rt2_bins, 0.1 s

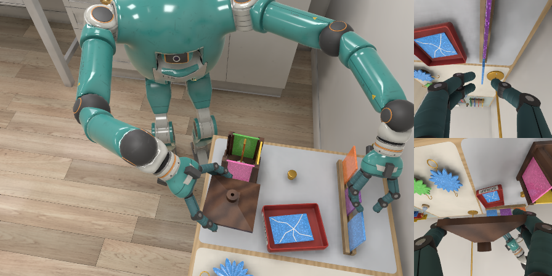R 715 22 977, 29 66 -69, -92 40 0, 110, tips 0 -65 145, 12 60 146, -12 63 147. L 772 390 931, 51 -18 -84, 32 95 -1, 27, tips 0 23 145, 12 -21 146, -12 -21 146. Base. Camera 1018 -67 1691, -55 11 -83, 17 98 1

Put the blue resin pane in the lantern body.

0 128 128 128 128 128 128 63 128 128 128 128 128 128 128 128 128 128 129 126 128 128 128 200 128 128 128 128 128 128 128 128 128 128 128 128
